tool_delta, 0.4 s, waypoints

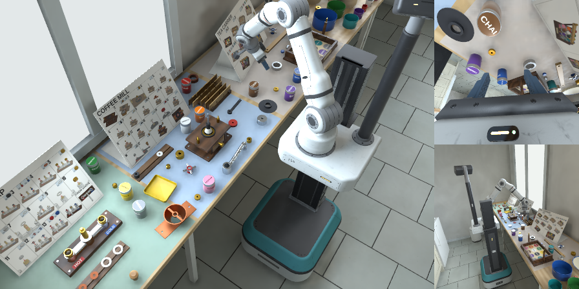R 224 1244 1498, 45 87 19, -41 1 91, 70. Base. Camera 1410, 0 78 62, 100 0 0

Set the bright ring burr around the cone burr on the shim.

R415577601500500501500 B500500500
